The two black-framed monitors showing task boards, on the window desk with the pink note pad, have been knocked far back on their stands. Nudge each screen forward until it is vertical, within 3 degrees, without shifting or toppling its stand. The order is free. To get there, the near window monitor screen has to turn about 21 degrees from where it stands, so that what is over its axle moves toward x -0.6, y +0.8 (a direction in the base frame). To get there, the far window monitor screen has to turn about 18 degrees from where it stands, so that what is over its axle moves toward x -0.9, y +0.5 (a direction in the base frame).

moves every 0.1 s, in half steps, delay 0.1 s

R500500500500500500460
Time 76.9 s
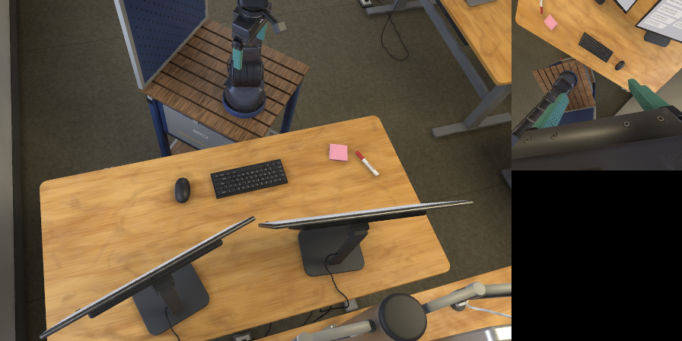C562 R510707446500600500451500413110e512707557

R510504489500502500460
R527512472499508498460
R552522447498514497500
R569532430495520496460
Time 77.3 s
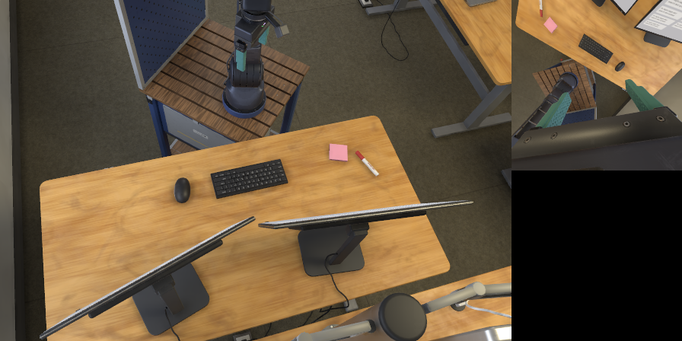C562 R514709442501600499448500415079e512707554

R583538417494526494460
R589540411493530493460
R588540406493532493460
R589540408492532491500
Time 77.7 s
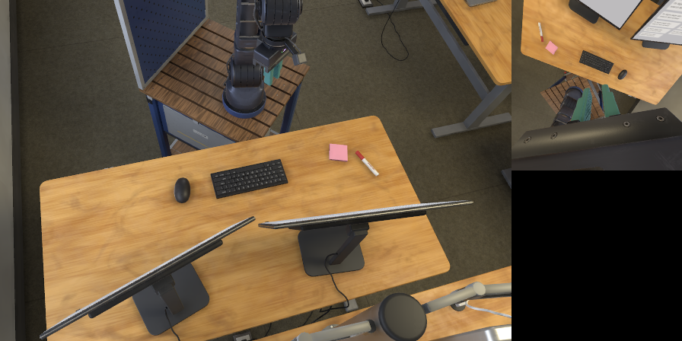C562 R527715428504600496435499424011e513706546

R589540408492534491500
R589540408492534491500
R591540407492536491500
R588540409492536491500
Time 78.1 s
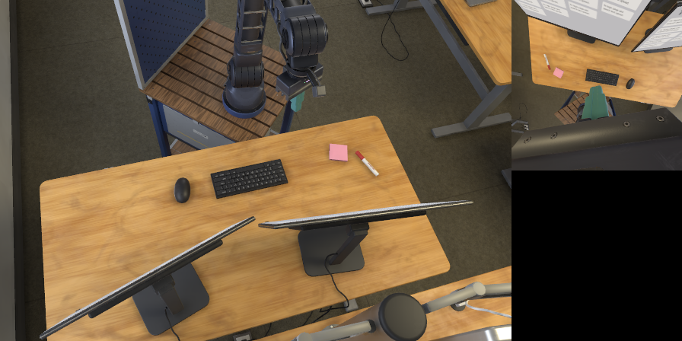C562 R546724409507599490419500441000e516708530

R588538409492536491500
R586540407492534491500
R588538406492534491500
R588540409493532493500
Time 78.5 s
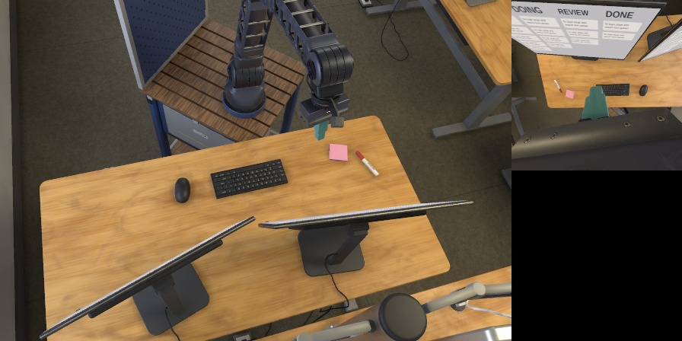C562 R560730394510598484409502458000e519709520

R588540409493530493500e531526416
R586540410493528493500
R573534420494524494500
R562528436495518496500
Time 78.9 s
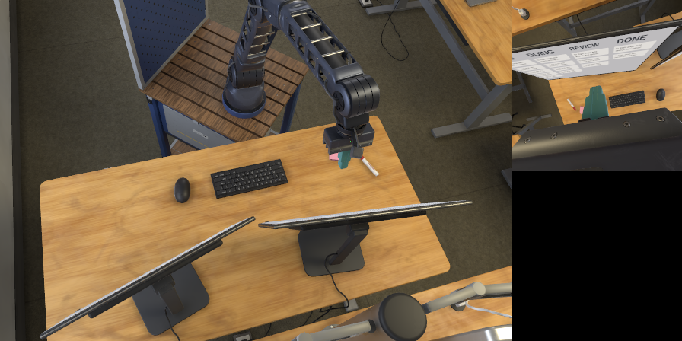C562 R577738376510597478403505478000e527715501

R541516459496510498500
R521508480
R504502495499502498500
R500500500
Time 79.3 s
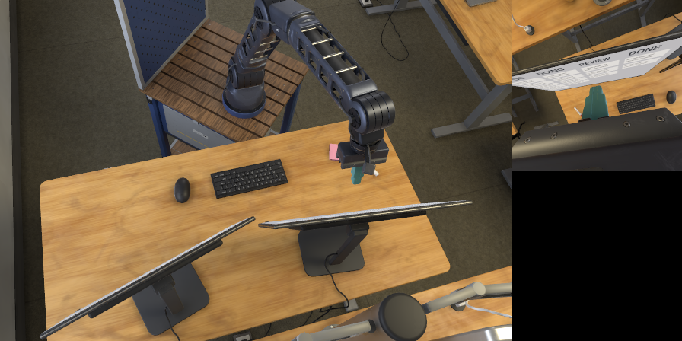C562 R582740371510597476402506482000e530718496

hold
hold
R510502489
R522510470
R539520448
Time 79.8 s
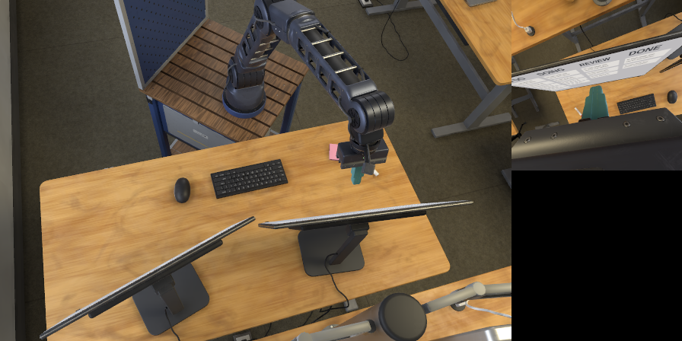C562 R583740370511597476402506483000e531719494

R551528434
R555532429
R552536431
R543536441500498500500
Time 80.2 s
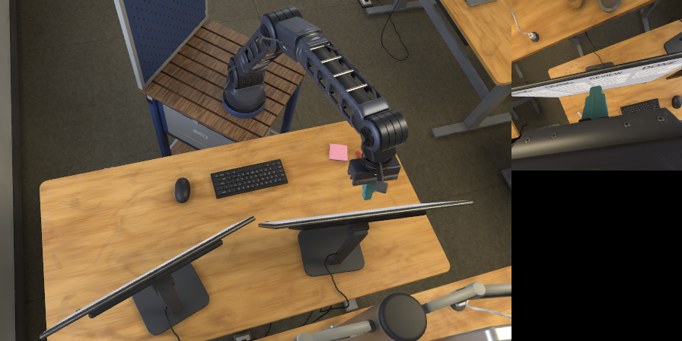C562 R591745358510597476402506483000e538727480

R540538450
R532540457
R527542467
R520542479
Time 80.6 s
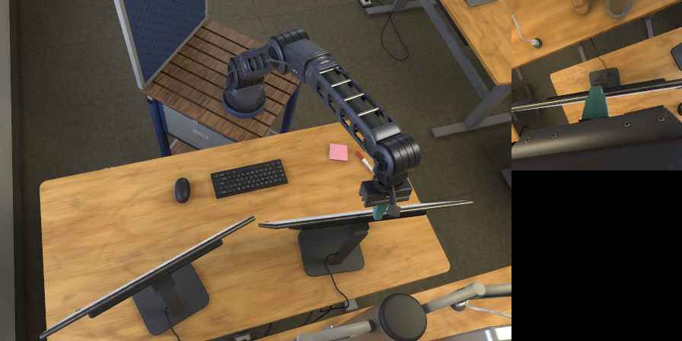C562 R598752349510597477402506482000e543734471

R514540492
R508534502
R504526514
R499516522
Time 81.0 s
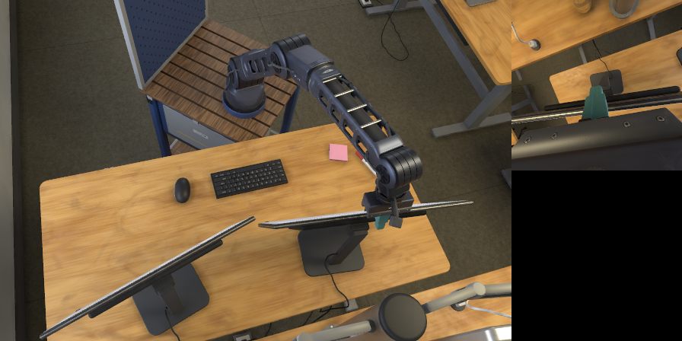C562 R601759347510597477402506482000e544735471

R497508525
R495500526
R494498529
R495498534
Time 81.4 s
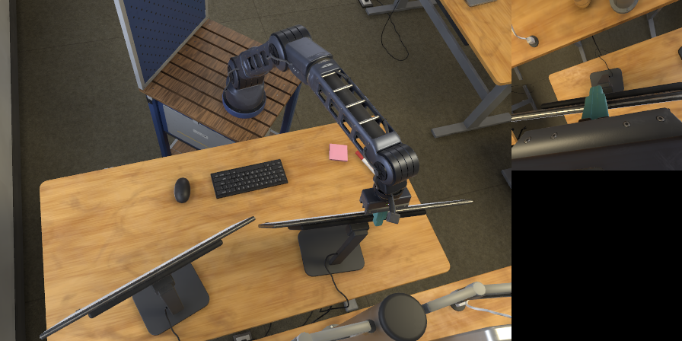C562 R600760351511597476402506482000e541730477

R493498535
R492498537
R492498540
R493500539
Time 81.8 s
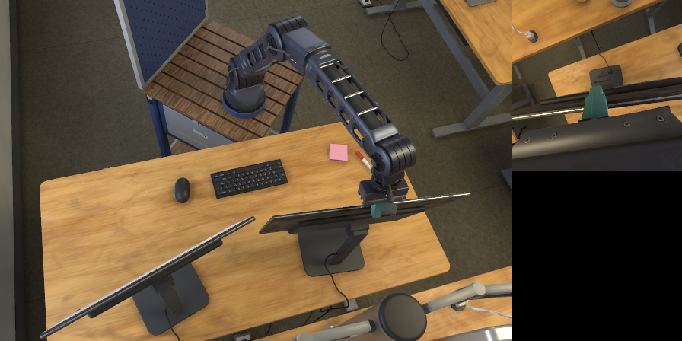C562 R600760356511597476402507482000e540727481

R493500539
R495502534
R494502529
R496502521
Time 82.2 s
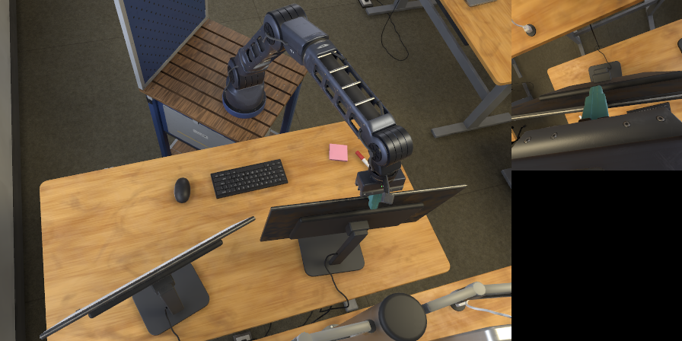C562 R598760363511597476402506482000e537722489

R497500514
hold
hold
R498498501
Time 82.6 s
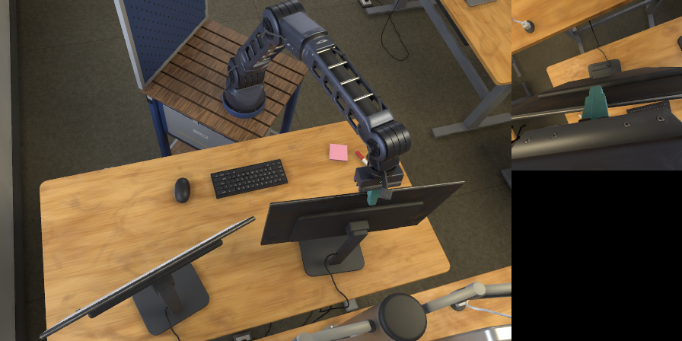C562 R598760365511597476402506482000e537721490

R496488493
R492474486
R477458481
R462450483498500501500
R435444486495498503500
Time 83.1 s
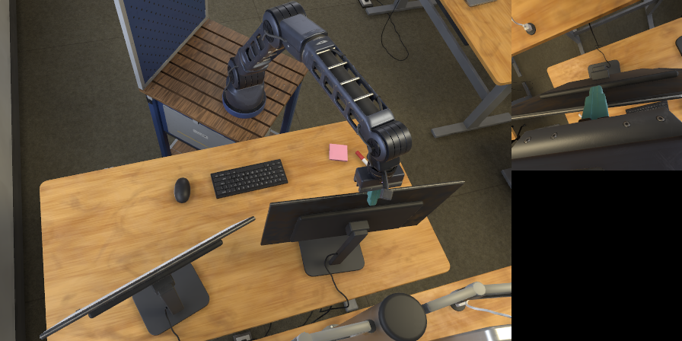C562 R596755363511597477402506482000e537723488

R416446486494496506500
R393454481494496509500e461488510
R383466478492494510500
R375476471490494511500
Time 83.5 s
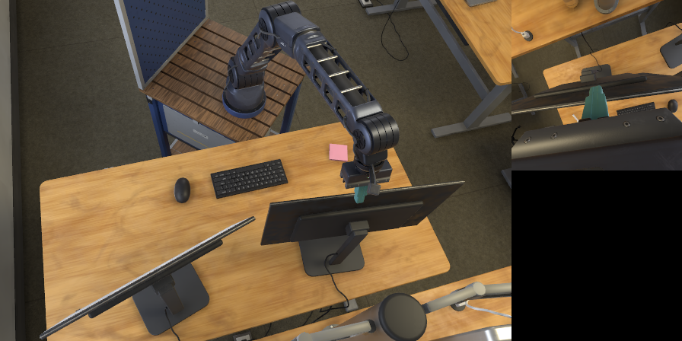C562 R580746360508596473402502479000e531721489

R374484467490494511500
R373488465488494512500
R372492463488492512500
R372492463487492513500
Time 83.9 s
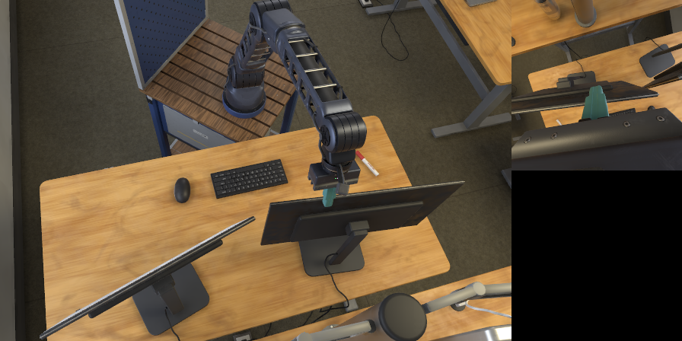C562 R560743355503595468403495476000e526720490

R372494463488492512500
R373494465487494513500
R372496463487494513500
R373496465487492513500
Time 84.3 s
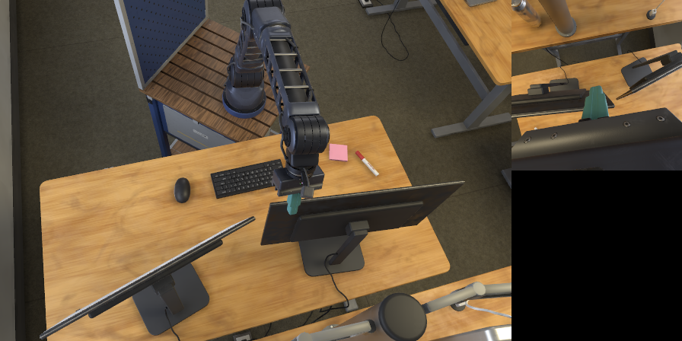C562 R537742348498592461405486472000e520719491

R371496466488492512500
R371496466488492512500
R371496466488494512500
R373496465488494512500
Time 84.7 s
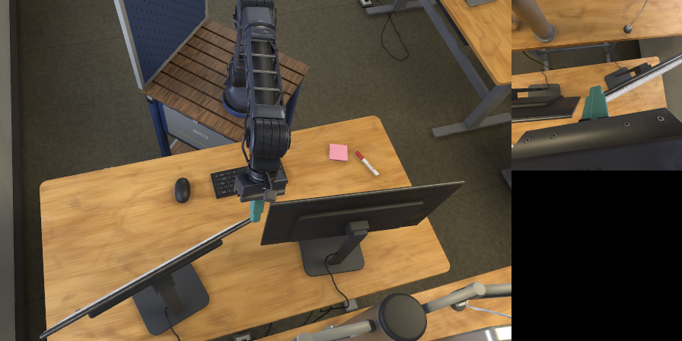C562 R511742341493588453408476468000e512719490

R374496467488494512500
R374496467490494511500
R380496468491494508500e454512479
R397496474493496507500
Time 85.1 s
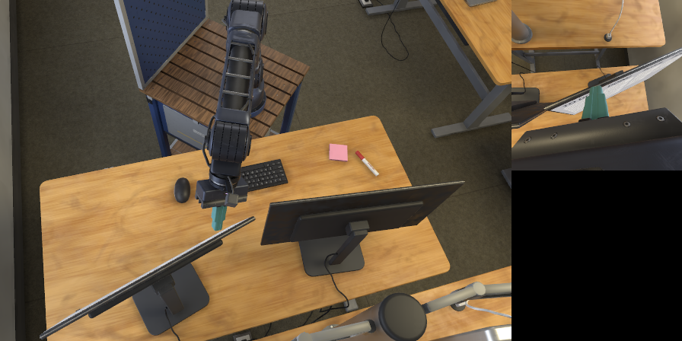C562 R488741335489584447412467467000e506721487

R422498480494496506500
R455498488
R481500495498500501500
hold
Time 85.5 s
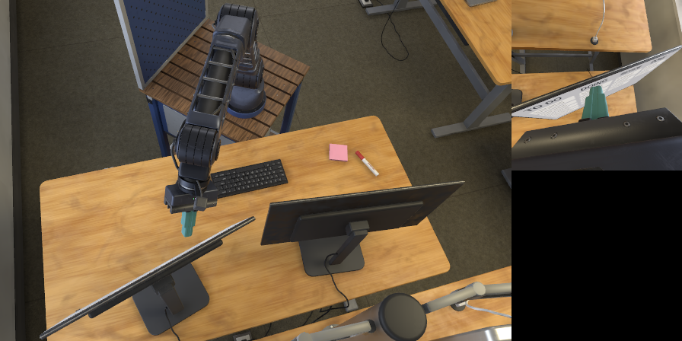C562 R475741332488582444413464466000e502722485

hold
hold
R489504478
R475508455
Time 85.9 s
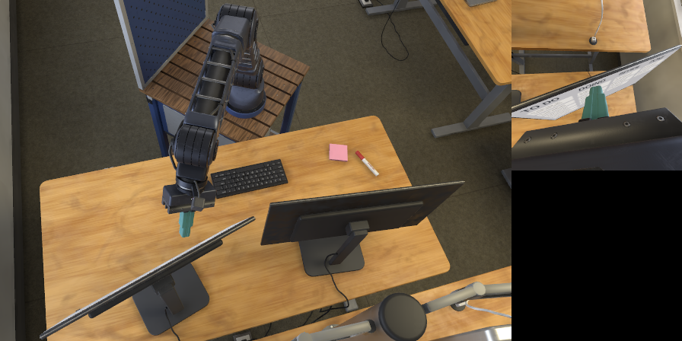C562 R475741332488582444413464466000e501723484

R460520431
R456526424
R458530423
R465534428
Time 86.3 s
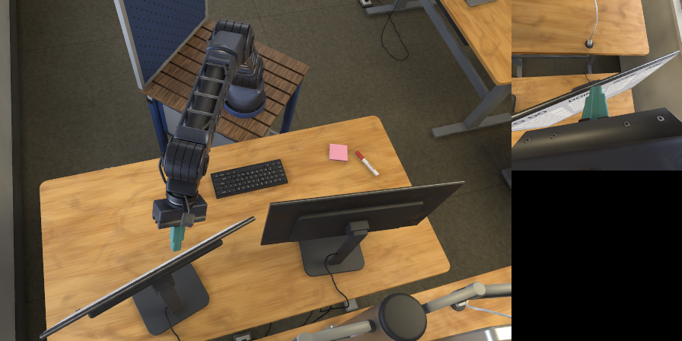C562 R469743322488582444413464466000e498730473

R476534437
R485534444
R490536452
R493538462
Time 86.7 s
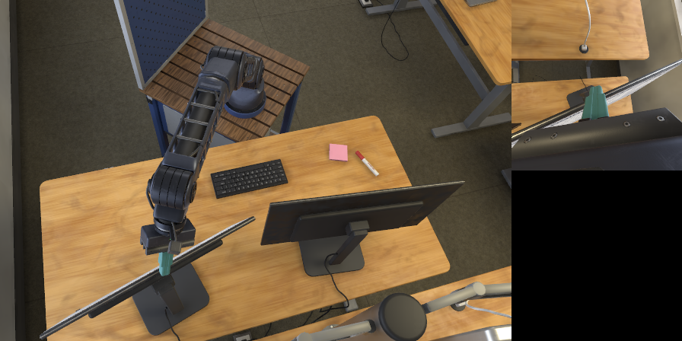C562 R464750310488582444413464466000e494741459

R493538476
R491536489
R486528504
R484520512
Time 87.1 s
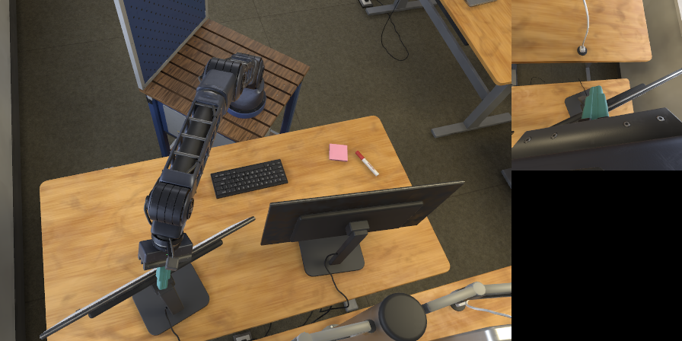C562 R462757304488582444413464466000e493745455

R484510519
R486504523
R487500524
R483500529
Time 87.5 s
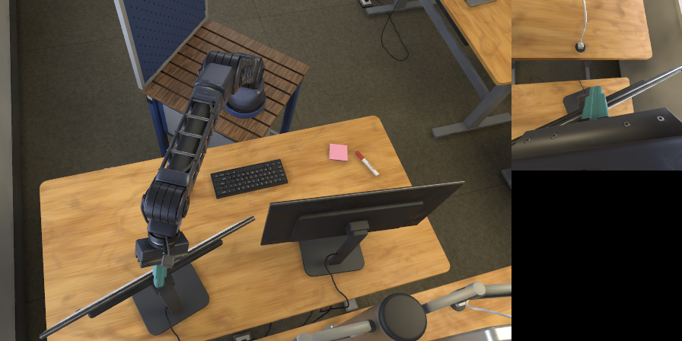C562 R459759307488582444413464466000e492741460

R482500532
R480500536
R480502536
R479502534
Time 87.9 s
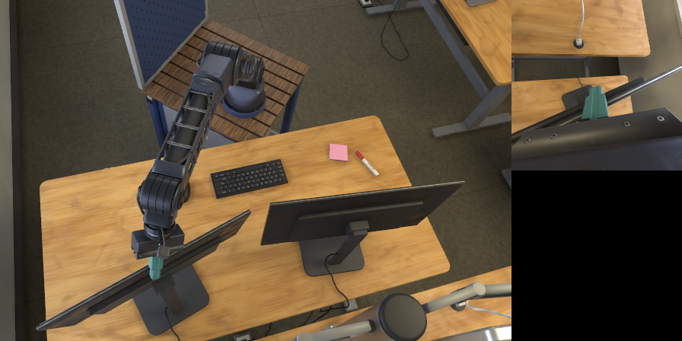C562 R456758312488582444413464466000e492736465

R481504530
R485504525
R490504518
hold
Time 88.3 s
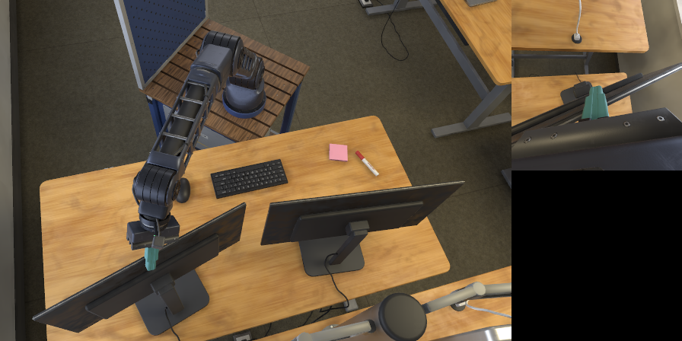C562 R453759317488582444413464466000e491733470

hold
hold
R502490496
R505478492500500500540
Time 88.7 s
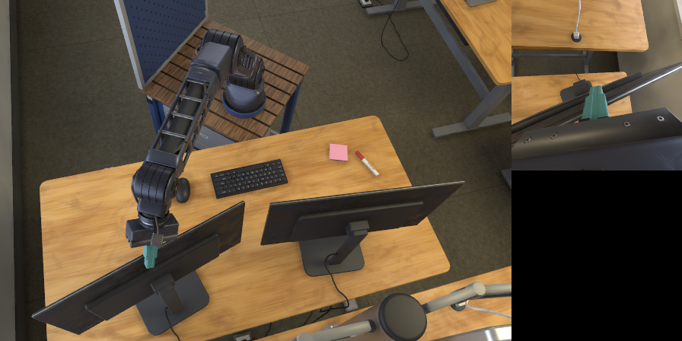C562 R453759317488582444413464466000e491733470

R505460492500500500540
R501446502500500500540
R491434515500500500540
R482426528500500500540
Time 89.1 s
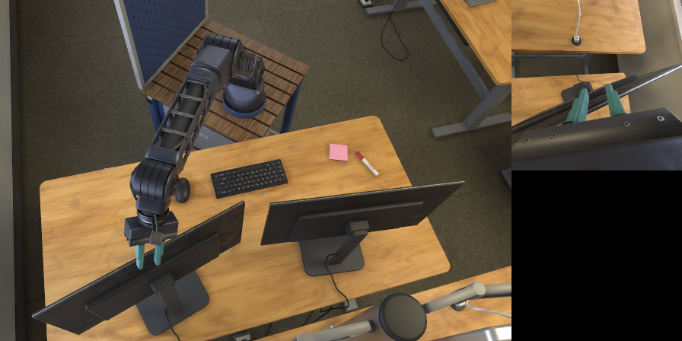C562 R453750317488582444413464466050e491735467

R472424543500500500540
R467424553500500500540
R464426560
R464432557
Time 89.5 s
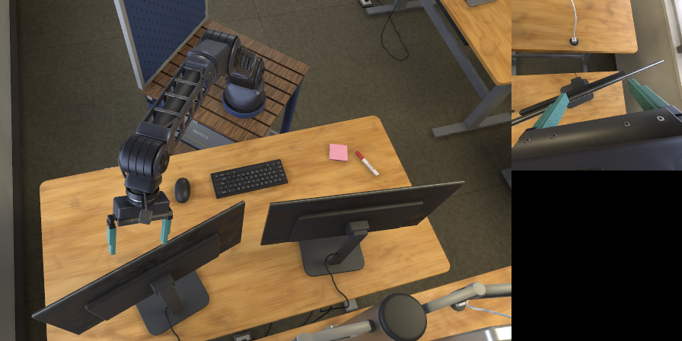C562 R448738325488582444413464466110e489734470

R469444549
R476460538
R487476522
hold
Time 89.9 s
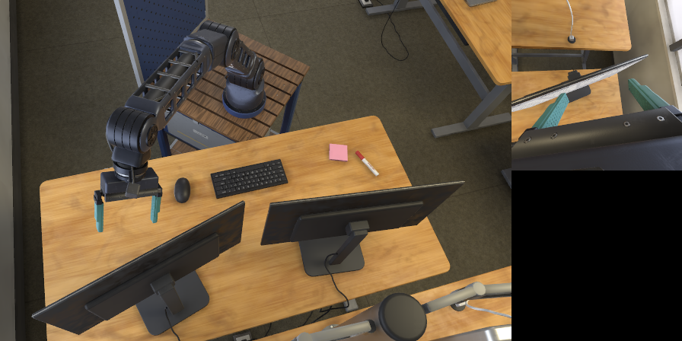C562 R443728334488582444413464466110e487730475

R498498501
hold
hold
hold
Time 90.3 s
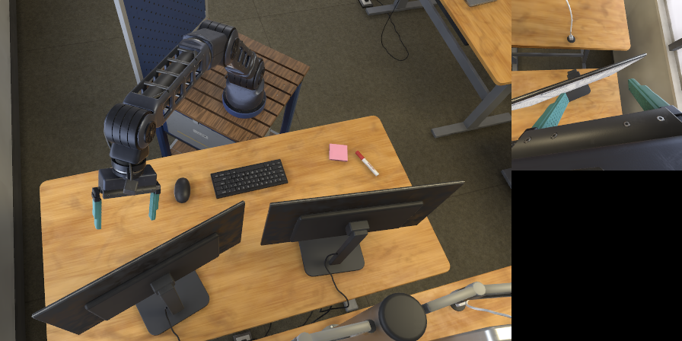C562 R443728334488582444413464466110e487730475

hold
R500500500
hold
hold
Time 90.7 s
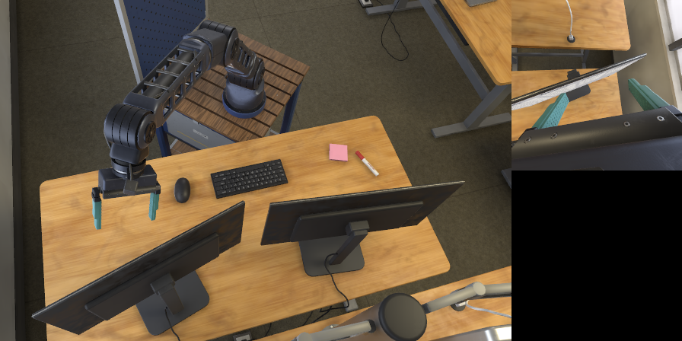C562 R443728334488582444413464466110e487730475

done
